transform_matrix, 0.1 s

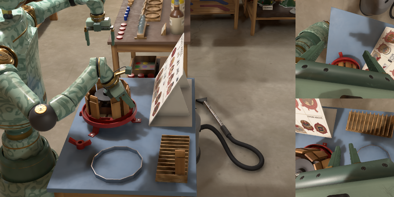R 546 -226 1004, 51 13 -85, 25 -97 0, 24. L 407 243 1056, 0 0 -100, 99 -11 0, 110. Base. Camera 602 -1648 1915, 1 85 -53, 100 -4 -4
right matrix: 0.823 0.249 0.510 0.546 0.213 -0.968 0.130 -0.226 0.527 0.002 -0.850 1.004; gripper: 0.024
left matrix: 0.112 0.994 0.001 0.407 0.994 -0.112 0.003 0.243 0.003 0.000 -1.000 1.056; gripper: 0.110
base: 0.000 0.000 0.000

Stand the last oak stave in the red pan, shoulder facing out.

right matrix: 0.840 0.137 0.525 0.586 0.119 -0.991 0.069 -0.280 0.530 0.004 -0.848 1.000
left matrix: 0.111 0.994 0.000 0.407 0.994 -0.111 0.002 0.243 0.002 0.000 -1.000 1.056
